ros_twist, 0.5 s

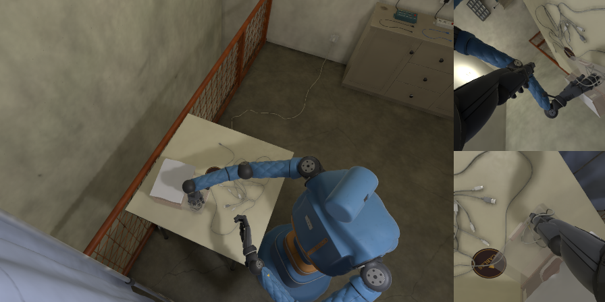R 546 -493 854, -46 -64 -62, 35 51 -79, 27, tips 56 104 74, 33 142 97, 6 152 102, -22 143 98. L 486 -183 1025, 62 -79 0, 79 62 0, 0, tips 67 -95 79, 27 -80 104, 6 -85 111, -16 -79 105. Camera 690 181 2377, -21 -48 -85, -93 37 3

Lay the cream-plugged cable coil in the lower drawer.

right_twist: {linear: {x: 0.001, y: -0.003, z: 0.026}, angular: {x: -0.29, y: 0.20, z: 0.01}}
right_gripper: {position: 0.027}
right_thumb: {thumb_x: 0.002, thumb_y: 0.000, thumb_z: 0.000}
right_index: {index_x: 0.000, index_y: 0.000, index_z: 0.000}
right_middle: {middle_x: 0.000, middle_y: 0.002, middle_z: -0.003}
right_ring: {ring_x: 0.000, ring_y: -0.002, ring_z: 0.003}
left_twist: {linear: {x: 0.000, y: 0.000, z: 0.000}, angular: {x: 0.00, y: 0.00, z: 0.00}}
left_gripper: {position: 0.000}
left_thumb: {thumb_x: 0.000, thumb_y: 0.000, thumb_z: 0.000}
left_index: {index_x: 0.000, index_y: 0.000, index_z: 0.000}
left_middle: {middle_x: 0.000, middle_y: 0.000, middle_z: 0.000}
left_ring: {ring_x: 0.000, ring_y: 0.000, ring_z: 0.000}
